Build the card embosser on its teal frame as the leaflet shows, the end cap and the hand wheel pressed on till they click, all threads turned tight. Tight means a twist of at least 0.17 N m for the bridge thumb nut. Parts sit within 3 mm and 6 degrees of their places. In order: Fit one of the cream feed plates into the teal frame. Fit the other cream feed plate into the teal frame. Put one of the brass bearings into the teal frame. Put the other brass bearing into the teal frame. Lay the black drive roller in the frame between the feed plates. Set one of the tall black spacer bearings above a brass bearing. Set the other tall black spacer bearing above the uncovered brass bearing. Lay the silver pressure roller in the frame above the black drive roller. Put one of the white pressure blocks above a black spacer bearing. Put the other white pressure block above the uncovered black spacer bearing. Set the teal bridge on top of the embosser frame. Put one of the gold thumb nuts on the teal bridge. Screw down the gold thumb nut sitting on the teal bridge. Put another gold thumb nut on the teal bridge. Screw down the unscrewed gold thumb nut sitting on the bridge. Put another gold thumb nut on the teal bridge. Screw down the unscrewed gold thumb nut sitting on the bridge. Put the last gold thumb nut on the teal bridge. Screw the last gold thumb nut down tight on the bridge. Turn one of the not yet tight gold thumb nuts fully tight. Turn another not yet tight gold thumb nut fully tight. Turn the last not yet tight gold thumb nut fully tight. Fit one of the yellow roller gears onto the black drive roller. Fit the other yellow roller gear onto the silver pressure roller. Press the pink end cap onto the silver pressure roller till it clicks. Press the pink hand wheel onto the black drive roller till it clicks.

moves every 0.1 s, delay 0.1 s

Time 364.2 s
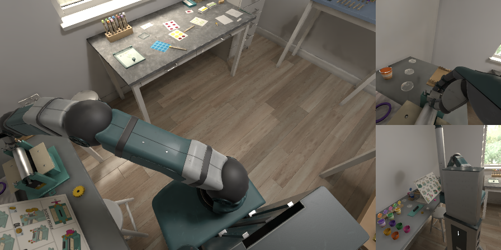C558 R328653325461586468434498575016t515531624i523562625m507562625e449577301 E472558

hold
Rt500508498i500496499m500496499
Rt500503499i500499499m500499499
Rt500499500i500501500m500501500
Rt500497500i500503500m500503500
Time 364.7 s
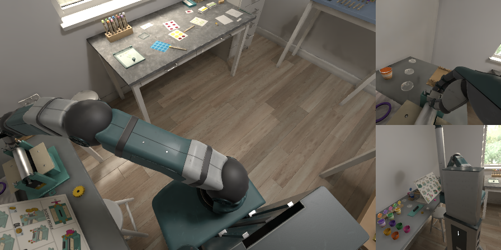C558 R328653325461586468434498575017t515531624i523563625m507563626e449577301 E472558

Rt500495500i499505500m500505500
Rt499492500i500507500m500508500
Rt499491500i500504500m500505500
Ri501502500
Rt499495500
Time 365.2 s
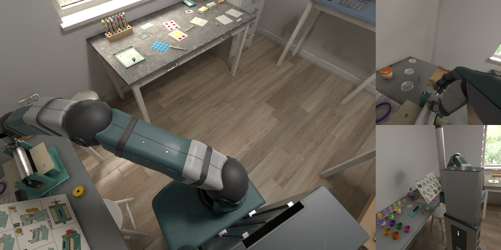C558 R328653325461586468434498575031t516524624i523570625m507570626e449577301 E472558

hold
hold
hold
R499491503499501500500t499499501
R498483507
R497481518500502500500t500502500
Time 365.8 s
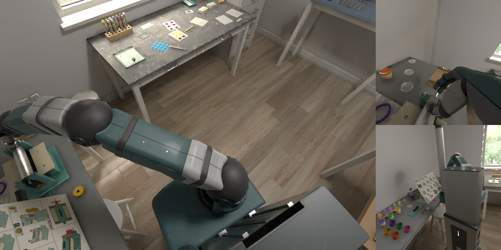C558 R328651326461586468435498576035t515520625i524570625m507571626e449576301 E472558

R495485526500503500500t500503500
R495491524500503500500
R497494517500502500500t500502500
R500497508
hold
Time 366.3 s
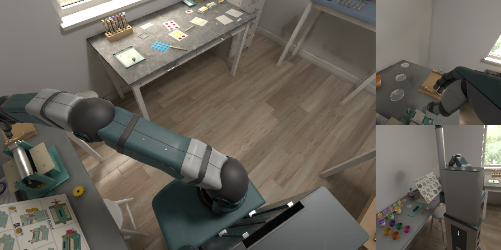C558 R326645336460586470438498578032t515523625i524570625m507571626e449579305 E472558

hold
hold
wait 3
R512496501502499499500t500499500
R526493501503498498500
R541488501505496497500
